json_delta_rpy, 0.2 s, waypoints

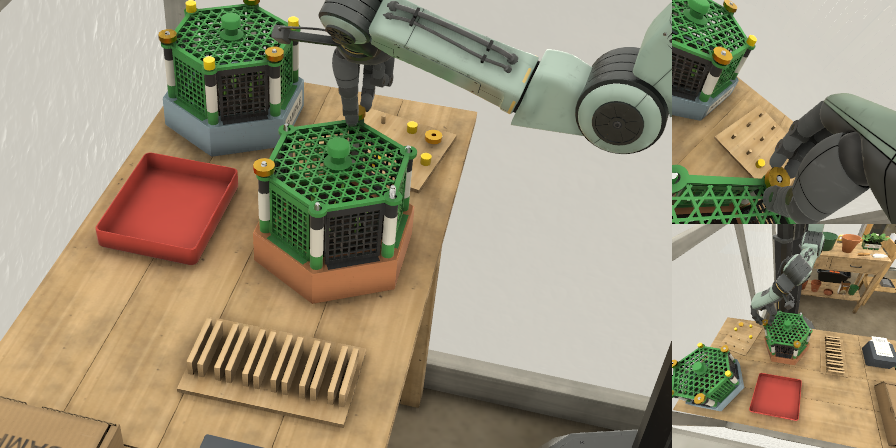R 280 -530 192, -1 1 -100, -75 -66 0, 21, tips 20 34 149, 31 74 150, 8 74 151, -13 52 67. Camera 1018 432 1038, -44 -60 -67, -82 57 3

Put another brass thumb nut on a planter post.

{"arm": {"position": {"x": -0.6, "y": 0.8, "z": -1.0}, "rotation": {"roll": 0.3, "pitch": 0.4, "yaw": -19.5}, "grip": 0.05, "thumb": {"thumb_x": 0.9, "thumb_y": 13.8, "thumb_z": -3.4}, "index": {"index_x": -0.9, "index_y": -4.9, "index_z": -1.4}, "middle": {"middle_x": -0.2, "middle_y": -6.8, "middle_z": -3.0}, "ring": {"ring_x": 0.0, "ring_y": 0.1, "ring_z": 0.0}}}
